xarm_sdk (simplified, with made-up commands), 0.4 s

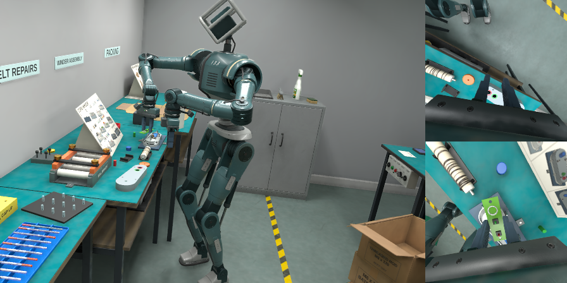R 375 -127 95, 0 0 -100, 65 -76 0, 30. L 398 239 144, 0 0 -100, 23 97 0, 27. Base. Camera 991 1621 644, -48 -82 -30, -88 47 12
right.set_servo_cartesian([375.4, -126.6, 94.8, 180.0, -0.1, 40.9])
right.set_gripper_position(229)
left.set_servo_cartesian([398.5, 239.4, 143.5, 180.0, 0.1, 166.5])
left.set_gripper_position(206)
base.move(0.0, 0.0, 0.0)

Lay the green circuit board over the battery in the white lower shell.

right.set_servo_cartesian([314.8, -201.3, 90.2, 179.8, 0.2, 54.3])
right.set_gripper_position(182)
left.set_servo_cartesian([398.4, 239.3, 143.6, 179.9, 0.1, 166.5])
base.move(0.1, 0.0, 0.0)
